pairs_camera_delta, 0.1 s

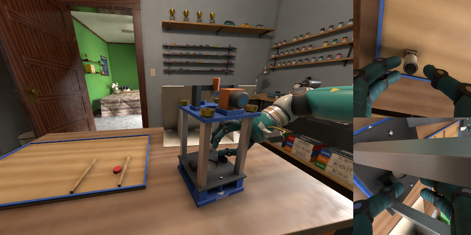R 127 88 349, -81 54 21, -58 -78 -22, 22, tips 0 -20 145, 12 19 146, -12 19 146. L -555 130 275, 0 96 29, 94 -10 33, 31, tips 0 24 146, 12 -23 147, -12 -23 147. Base. Head 19 17. Camera 285, 0 -96 -30

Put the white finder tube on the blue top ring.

R: position x=+0 y=+0 z=+0 rotation rx=+0.0 ry=+0.0 rz=+0.1 grip=+3 thumb thumb_x=+0 thumb_y=-3 thumb_z=+1 index index_x=+0 index_y=+0 index_z=+0 middle middle_x=+0 middle_y=+0 middle_z=+0 | L: position x=+0 y=+14 z=+4 rotation rx=+0.1 ry=+0.0 rz=+0.1 grip=+1 thumb thumb_x=+0 thumb_y=+0 thumb_z=+0 index index_x=+0 index_y=+0 index_z=+0 middle middle_x=+0 middle_y=+0 middle_z=+0 | base forward=+0 left=+0 turn_left=+0.0
